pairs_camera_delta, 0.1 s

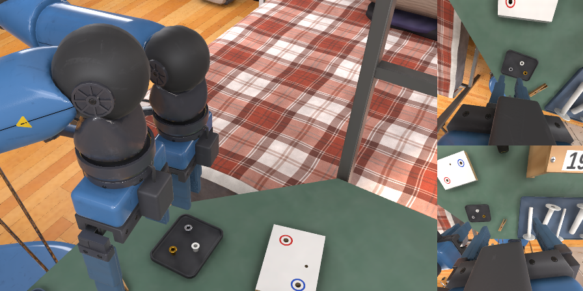R -91 110 531, 0 75 66, -37 62 -70, 94. L -47 67 706, 0 74 67, -37 62 -69, 24. Camera 1313, 0 -75 -66

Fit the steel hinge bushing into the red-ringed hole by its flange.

R: position x=+0 y=+0 z=+0 | L: position x=+0 y=+6 z=+4 rotation rx=-0.4 ry=+0.1 rz=-0.1
